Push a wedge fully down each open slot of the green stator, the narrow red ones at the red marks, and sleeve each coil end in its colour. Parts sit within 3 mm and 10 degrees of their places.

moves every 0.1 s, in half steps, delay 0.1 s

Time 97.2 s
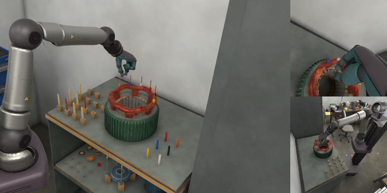C532 R484670571501600499575500566000t515538624i516556626m507543574r490540566l479539559e413596483

R364526581501486502500
R368542579501486502500i499502500
R371554577503488501500
R374568573503488501500
R379576570503488501500
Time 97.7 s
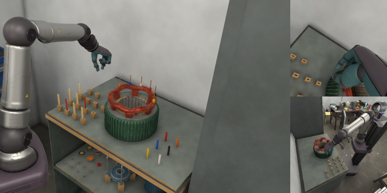C532 R458677588500600499568500573004t515533624i516560626m507543574r490540566l479539559e409598488

R387590565501488502500
R402598559501488502500
R427594542501490502500
R456578523503492501500
R479548508
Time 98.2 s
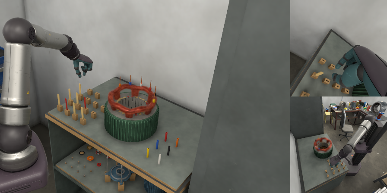C532 R435697602500600500562500579004t515533624i515561626m507543574r490540566l479539559e403604502

hold
R499504498500500500500
hold
hold
R501512497
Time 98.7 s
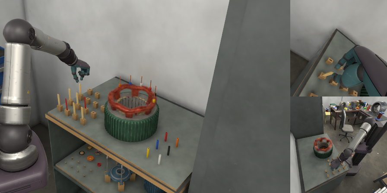C532 R432703603500600500560500580004t515533624i515561626m507543574r490540566l479539559e402606505

R502526496500498500500
R502536496
R502534496t500505500i501495500
R501526497
R501518497t500505500i501494500
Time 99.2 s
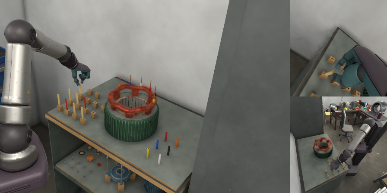C532 R433709603500600500559500580001t515535624i516559626m507543574r490540566l479539559e401608508

R499508498t500505500i501494500
Rt500504500i501495500
R498500497i500496499
Rt500504498i500494498
Rt501508496i501491496m500500497r500500498l500500498
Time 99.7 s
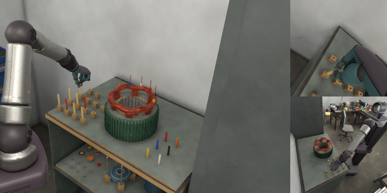C532 R433711603500600500559500580000t515539625i516554626m507543574r490540566l479539559e401608509

Rt501512495i502488495r500500497
Rm500500497l501500497
R499494498m500500497r500500497
R499474498m500500497r500500497l501501497
R501446497500502500500m500500497
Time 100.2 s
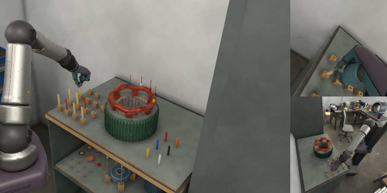C532 R433711603500600500559500580000t515539624i516552625m507543570r490540563l479539556e401608509

R513412490500504500500m500500497r500500497l500500498
R527390482500508500500m500500497l500500498
R549378469501512497500m500500497r500501497l500500498
R568374461501514497500
R583376452501516497500m500501498r500501498l500501499
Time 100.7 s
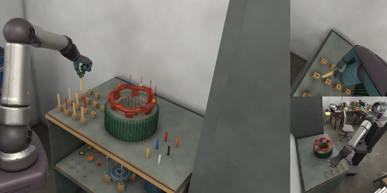C532 R437693601500600500563500578000t515539624i516552625m507543566r490540559l479540553e403603500

R594382446502516499500
R599388443502516499500
R604394440502516499500t502511496m500501499r500501499l500501499
R607400438499516498500
R611408436501516497500
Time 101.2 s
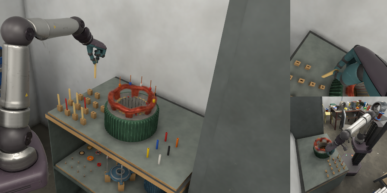C532 R460665589501600502573498569000t515540624i516552625m507545563r490541557l478541551e408597485

R616416433501516497500r499502499
R621426430502516499500
R628440426502518499500
R633460426501518497500
R631494427501516497500
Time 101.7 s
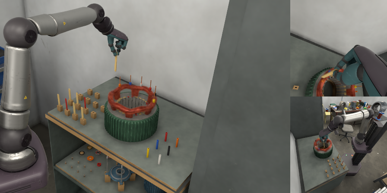C532 R483650576502600502580497560000t515540624i516552625m507545563r490543556l478542551e412596482

R625530428501516497500
R603576438502516499500
R579606452501516497500e524512525
R549614469501514497500e515512530
R527602482501512497500
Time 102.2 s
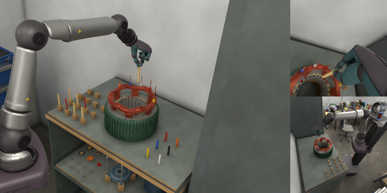C532 R509659562504600502587496550000t515540624i516552625m507545563r490543556l478542551e419598485

R510576490502508499500
R503554494502506499500
R501540495
R500534496500504500500
R500522496
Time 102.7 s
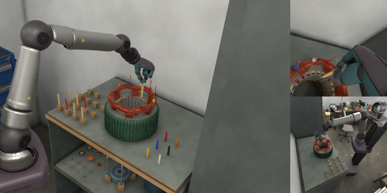C532 R513677560505600502590495544000t515540624i516552625m507545563r490543556l478542551e421600490

hold
R499500498
hold
hold
R509500499503496498500
R516502500507492496500
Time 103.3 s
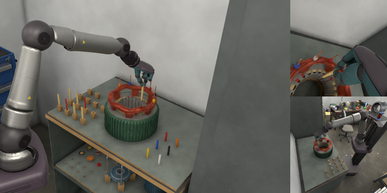C532 R513679560505600502590495543000t515540624i516552625m507545563r490543556l478542551e422601491

R521504500
R516506500
R510506501
R504506500
hold
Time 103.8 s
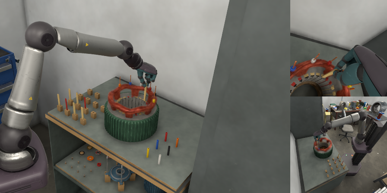C532 R516680561506600505588492546000t515540624i516552625m507545563r490543556l478542551e424602491

hold
hold
R500498496t503511496
R499500494
R499504494
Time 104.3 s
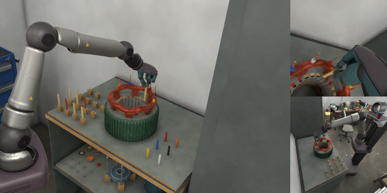C532 R517681561506600505588492546000t515540624i516552625m507545563r490543556l478542551e424602491

R500508496
R500510496
R500510496
R498510497
hold
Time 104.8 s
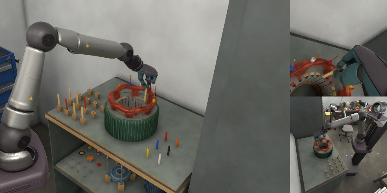C532 R517682560507600505588492546000t516540624i516553625m507545563r490543556l478542551e425602491

hold
hold
R498510497
Rt501508498i501492497
R498506497t500503499i500497499
R498496497t500499500i500501500
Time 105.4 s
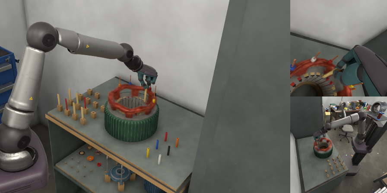C532 R517683560506600505588492546000t516540624i516553625m507545563r490543556l478542551e425602492

R498492497t500497500i500503500
R498488497t500496500i499504500
R498472497
R497456495500498500500t500499500i499504500m500500502r500499502l500499501
R492450493501488497500t500499500m500498504r500498504l500499504
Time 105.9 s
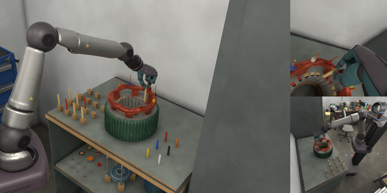C532 R517681560506600505589492546000t515536624i516557626m507545563r490543556l478542551e424602491

R487456489501480497500m500499507r501497505l500499503
R487472489500482500500t500499500m500500505r500499506l501499505
R493486492500490500500i500501500m500501504l501500503
R496496498t500499501r500500504l500500503
Rm499500502l500500502
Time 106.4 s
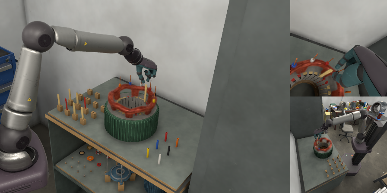C532 R515673559506600506584492554002t515535624i516559625m507544570r490541563l478540556e424599485

Rm499500502r500500502
R497498495500498500500t500503500i500496500m500499503r500500502l501499502
R487506494497488502500t500502499i500498499m500499502r500500501l501499501
R476516491493478504500t500503500i500497500l501499501
R474532492490466506500t500502500i500499500
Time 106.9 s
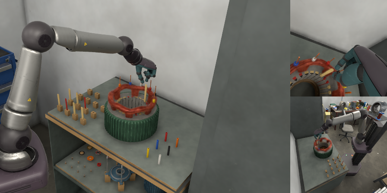C532 R513674559506600505581493558000t515536624i516557625m506544574r490540566l479539559e424599485

R477544492487458505500t500502500m500500499r500500499l500500499
R487550494489466504500i500499500m501500500l500501500
R494546497493478504500t499500500m500500501r500499500l500500501
R496538498m500500501r500500501l500500501
R498532497500498500500
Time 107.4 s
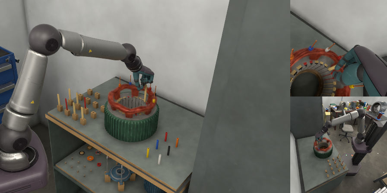C532 R510684558502600497565501576000t515538624i516556625m506543574r490540566l479539560e430600482

R498530497
R497532495
R497542495t501500500
R499552494
R497564495
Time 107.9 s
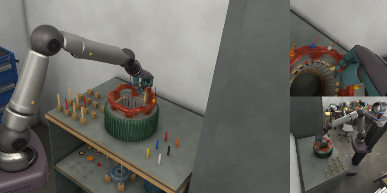C532 R510688558505600499566498575000t515537624i516556625m506543573r490540566l479539560e431601483

R497574495
R497580495
R496584493m499500502
R496586493
R494584494
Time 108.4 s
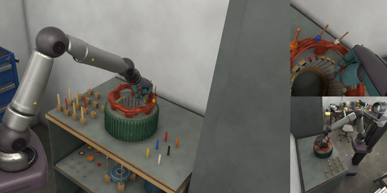C532 R510698558505600500566497575000t515538624i516556625m506543573r490540566l479539560e435603485

R494574494m500500503
R494564494
R494546494
hold
R494528494
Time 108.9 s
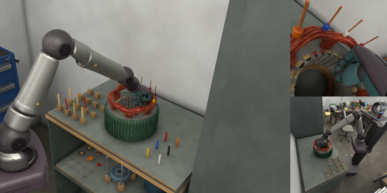C532 R510707558505600500566497575000t515538624i516555625m506543574r490540566l479539560e438605487

hold
Ri500501500
hold
Ri500502501
R497518495
R498502497
R495476496
R493446495m500501501
R486404496499498503500i500499500m500500499
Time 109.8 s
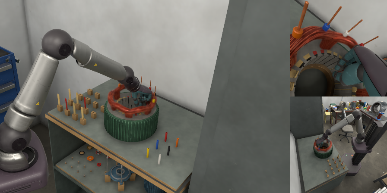C532 R510707558503600498566499576000t515538624i516557626m506543576r490540566l479539560e438605487

R476370498i500499499
R456354507501496502500
R429358518m500500499
R399386528
R371420537501498502500
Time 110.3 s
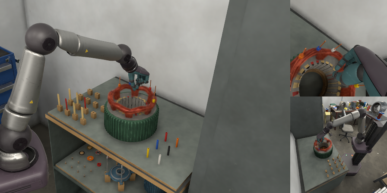C532 R503681559502600499564500577000t515538624i516556625m506543575r490540566l479539560e426598480

R354460543501496502500t500495500i499505500
R346492545
R344520546501496502500
R346542545
R351560542501496502500
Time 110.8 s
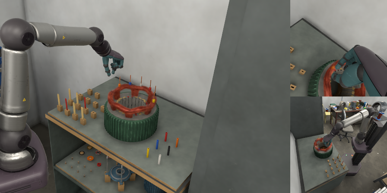C532 R469673570501600499562500578004t515533624i516560625m506544574r490540566l479539560e410594474

R357574541
R367590537502496503500
R379604535
R403606528
R436594516501498502500
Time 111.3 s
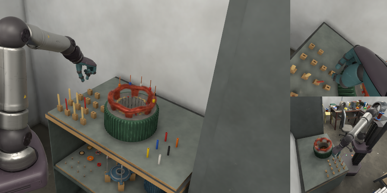C532 R441689578500600500561500580004t515533624i516560625m506544574r490540566l479539560e406595479

R465568507
R487536501
hold
R499500498
hold
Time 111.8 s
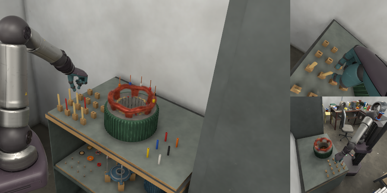C532 R433703581500600500560500580004t515533624i516560625m506544574r490540566l479539560e404597488

hold
R501514497
R501528497
R501538497
R501536497t500505500i501497500
R501526497
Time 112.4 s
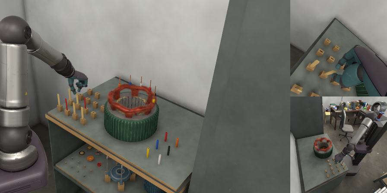C532 R433708581500600500560500580003t515533624i516560625m506544574r490540566l479539560e403599492

R501518497t499505500i500496501
Rt500505500i500497501
R501504497t500505500i500495500
Rt500505500i501494499
Rt500504498i501494498r500500499
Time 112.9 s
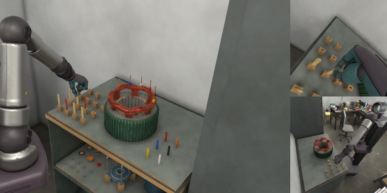C532 R433711581500600500560500580000t515540625i516555626m506543574r490540566l479539560e402599494

Rt501508497i502490497m500500497r500500497l500500498
Rt501512495i502487495l501500497
Ri502488496m500500497r500500497
R499494498t501512496m500500497r500500497l501501497
R499474498m500500497r500500497
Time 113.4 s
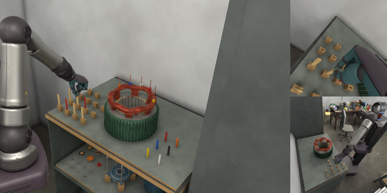C532 R433711581500600500560500580000t515540624i517553626m506544571r490540562l479539557e402599494

R501446497m500500497r500500497l501500498
R506412494500502500500m500500497r500500497l500500498
R517388493500504500500
R535372489502506499500m500500497r500501497l500500498
R554366485502506499500
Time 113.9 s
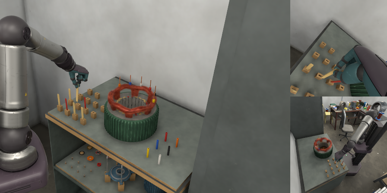C532 R435696580500600500561500579000t515541624i517553626m506544567r490540559l479540554e405596485

R574368480502508499500t502512496m500500497l500501498
R588374477502508499500
R601384472501508497500m500501498r499501499
R612394470501508497500
R620404468501508497500
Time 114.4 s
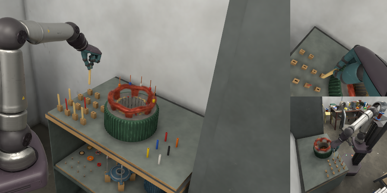C532 R453668576501600502566498575000t515541624i517554626m506544563r490541557l478541552e406593473

R628416466502508499500i501488495r500502499l500501499
R634430464502508499500
R640446463502508499500
R645470463502508499500
R646498462501508497500
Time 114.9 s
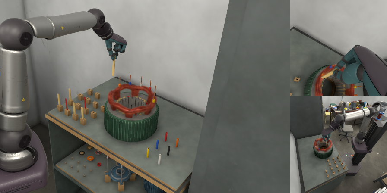C532 R485651569502600502570497571000t515541624i516553626m506545563r490543556l478542551e413594475

R636538463502508496500
R617574467502508496500
R584602474503508498500e541520534
R555610482502508499500e532518532
R526592489502506499500
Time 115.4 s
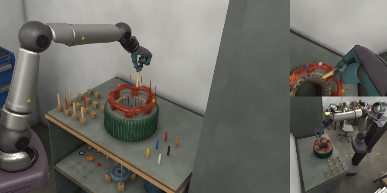C532 R508665563503600503574496567000t515541624i516553626m506545563r490543556l478542551e422598481

R510566494501504497500
R504546495
R501534497501502497500
R500522496
R498510497
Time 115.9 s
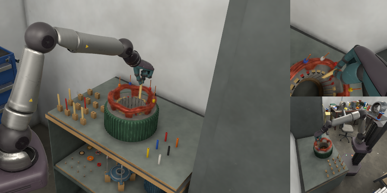C532 R511678562504600504576494565000t515541624i516553626m506545563r490543556l478542551e426600485

hold
Rt503512496
hold
R501498497
R508500502506498499500
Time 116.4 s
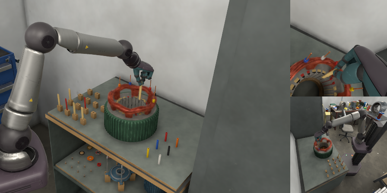C532 R511679562505600504576494565000t515541624i516553626m506545563r490543556l478542551e426600485

R515502505511494498500
R517504506
R515504505
R506504503
R503504501
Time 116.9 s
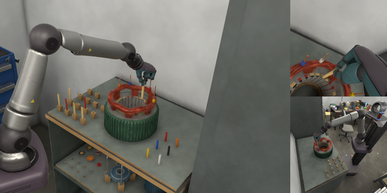C532 R514680564505600508574491567000t515541624i516553626m506545563r490543556l478542551e429601485

hold
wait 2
R500500496
R500502496
R500506496
R498508497
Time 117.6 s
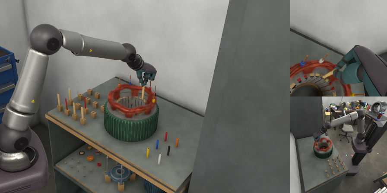C532 R514681564505600508574491566000t515541624i516553626m506545563r490543556l478542551e430601485

R498510497
R498512497
hold
R498510497500500500500
hold
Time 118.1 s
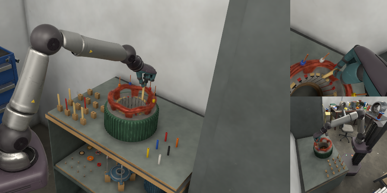C532 R514682564505599509574490566000t515541624i516553626m506545563r490543556l478542551e430601486

R498506497
hold
hold
R498508497
R498510497t502509497i501492497
R498506497t501503499i501497499
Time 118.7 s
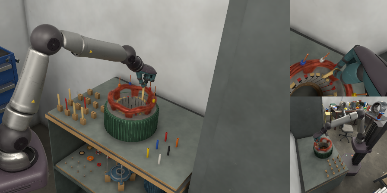C532 R514683564505599509574490566000t515541624i516554626m506545563r490543556l478542551e430601486

R498496497t500499500i500501500
R498488497t500497500i500503500
R498484497t500495500i499505500
R501470497t500494500i499506500m500499505r500498504l500498504
R498456497500498500500t500496500i499504500m500499504r500499503l500499503
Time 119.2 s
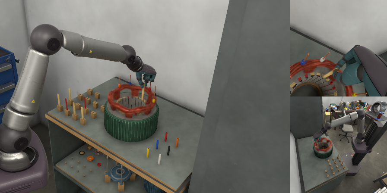C532 R514682564505600508574490566000t515537624i516558626m506545563r490543556l478542551e430601485

R492452491500488500500i500501500m500499508r500498507l501498506
R488458486500480500500r500499504
R489472485502482499500m500501504r500500504l500500503
R495486491m500500502r500500502l500500502
R498496497500496500500m500500502r500500502
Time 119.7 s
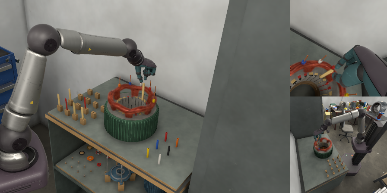C532 R512674562505599509568490573003t515534624i516560626m506544571r490541563l478540557e429599481

Rm500500502
Rm500500502r500500502l501500501
R497500495500498500500t500502500i500498500r500499502l501500501
R490506490496490500500i500498499m500499500r500499501
R480514486491478501500t500503500i500497500m500500501
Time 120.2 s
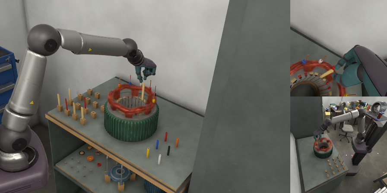C532 R512674562505600509566490574001t515535624i516559626m506543574r490541566l479539559e429599480

R478530485487466501500t500501500i500498500m500500499
R481542488483458503500i500500501m500501500
R488548491487464501500t500502499i500499499m500500499
R495546496491478501500t500501500i500499500m500500501
R495538496
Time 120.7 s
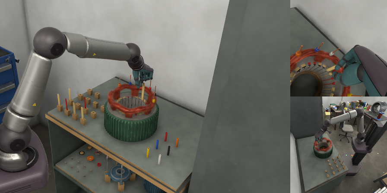C532 R509682560503600499546499589000t515537624i516556625m506544574r490540566l479539559e434601478

R496534498
R498530497
R497532495
R497544495499500503500
R497552495
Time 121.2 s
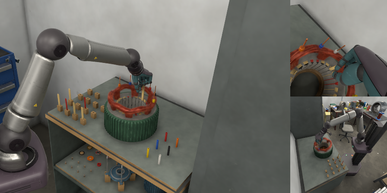C532 R508687560505600500544498590000t515537624i516556626m506543573r490540566l479539559e437602479

R497564495
R495574496
R495582496
R494586494
R496588493m499500502
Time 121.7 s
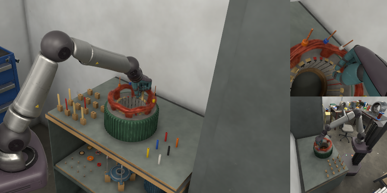C532 R508696560505600501544497590000t515537624i516556626m506543573r490540566l479539559e440604480

R496586493
R496576493
R494564494m500500503
R493548492
Rm500501503
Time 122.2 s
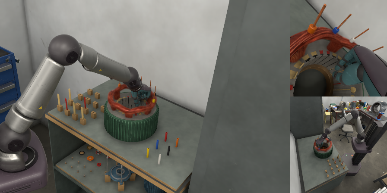C532 R508707560505600501544497590000t515537624i516556626m506543574r490540566l479539559e446607481

R494528494m500501502
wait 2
R498510497
R498492497
R493462495
R481432490498502504500m500500501
